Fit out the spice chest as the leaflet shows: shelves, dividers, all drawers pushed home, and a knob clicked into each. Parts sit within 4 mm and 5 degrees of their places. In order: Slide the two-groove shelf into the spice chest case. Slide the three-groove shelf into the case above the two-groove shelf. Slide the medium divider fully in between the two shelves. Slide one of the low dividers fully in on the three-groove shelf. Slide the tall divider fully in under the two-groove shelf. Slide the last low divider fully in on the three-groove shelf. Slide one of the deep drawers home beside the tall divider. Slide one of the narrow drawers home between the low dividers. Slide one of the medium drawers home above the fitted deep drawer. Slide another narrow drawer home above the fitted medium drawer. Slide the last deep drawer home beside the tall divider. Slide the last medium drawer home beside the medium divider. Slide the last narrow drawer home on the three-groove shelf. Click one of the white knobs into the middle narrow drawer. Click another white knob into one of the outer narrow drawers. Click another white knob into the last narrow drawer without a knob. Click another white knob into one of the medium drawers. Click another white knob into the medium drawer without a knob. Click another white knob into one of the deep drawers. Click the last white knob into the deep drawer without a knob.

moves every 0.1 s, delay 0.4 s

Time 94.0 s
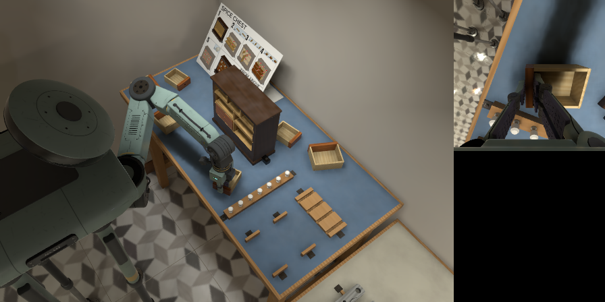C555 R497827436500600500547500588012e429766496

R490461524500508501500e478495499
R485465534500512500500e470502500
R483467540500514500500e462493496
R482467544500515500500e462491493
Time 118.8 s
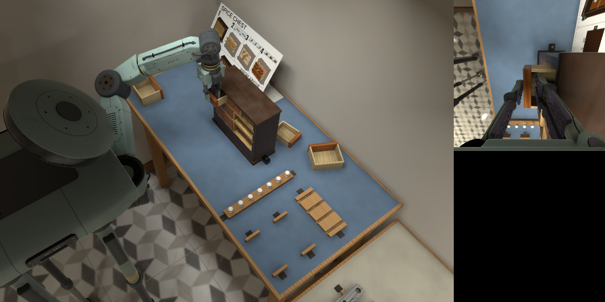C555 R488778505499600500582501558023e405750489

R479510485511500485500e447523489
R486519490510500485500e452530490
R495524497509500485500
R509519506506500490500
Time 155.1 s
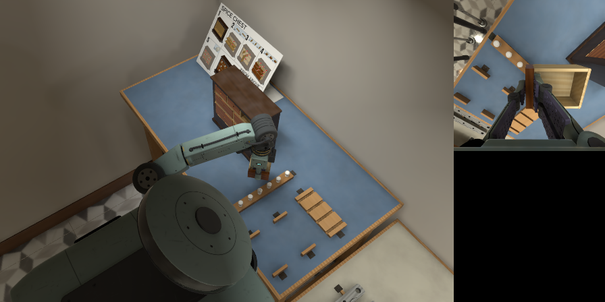C555 R526796429500600501525499597012e446758402

R468479548501522501500e507492505
R470481547501521501500e510498512
R477484543501517501500e512496513
R486487536501513501500e514492512
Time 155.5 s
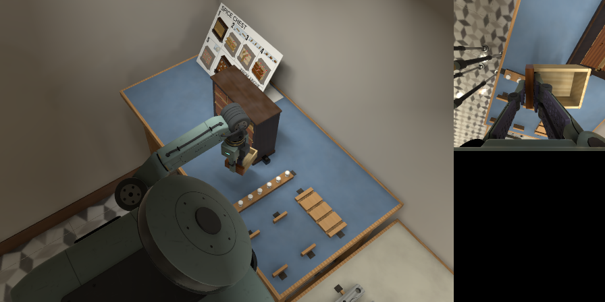C555 R506788436501600499558500581012e435756388

R501492528502508501500e516493514
R511497522501504501500e516496515
R510500512
R504500504501500500500
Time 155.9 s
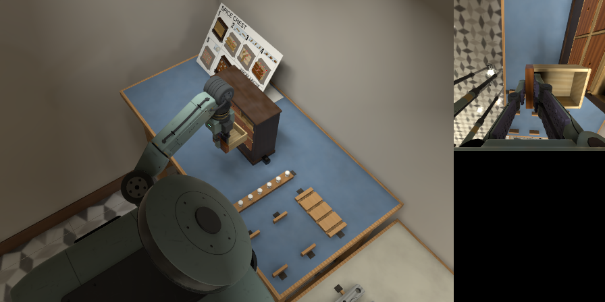C555 R496780455501600499578500563012e439753392

hold
hold
R500500501
hold
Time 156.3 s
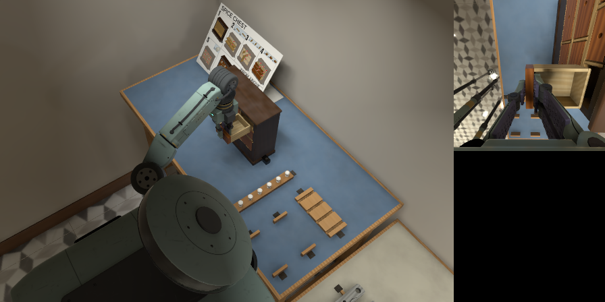C555 R499779462499600499582501558012e445751398

hold
hold
R501500501
R503500502
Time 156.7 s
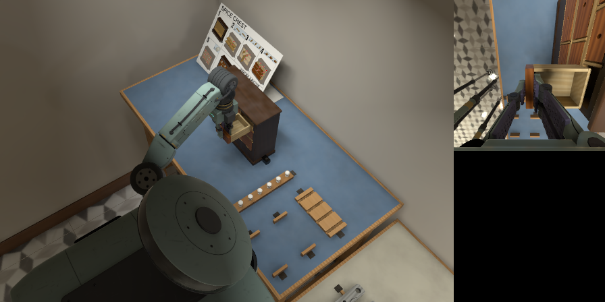C555 R498779462500600500581500558012e445751397

R505500503501500499500
R507500505
R508500506
R508500506
R506500504
hold
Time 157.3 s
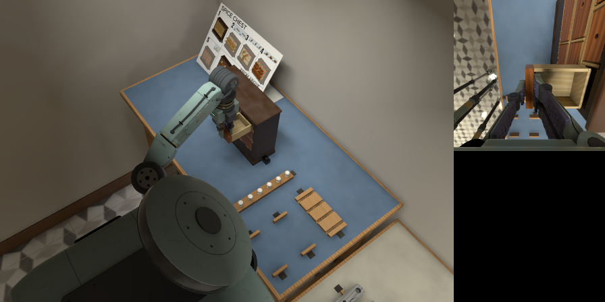C555 R500779463500600500581500558012e446752398

hold
hold
R509499506
R517499512
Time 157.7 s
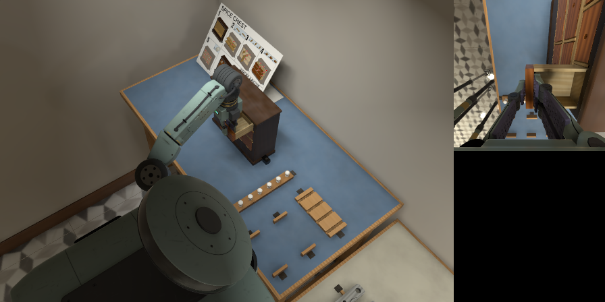C555 R503779465501600501581499558012e448752401

R522500515e520496514
R519500514501500500510e518496512
R511500508
hold
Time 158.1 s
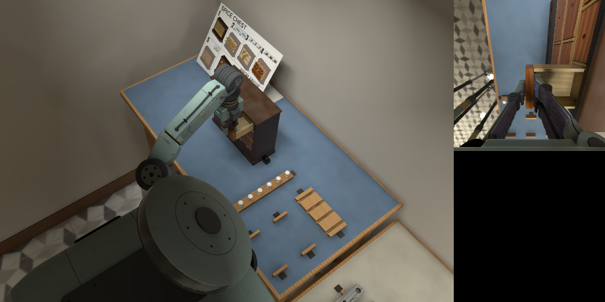C555 R504779466501600501581499558012e449752402

R500500500500500500500
R500497500
R500483500e506497503
R498471499501500499500e507496503
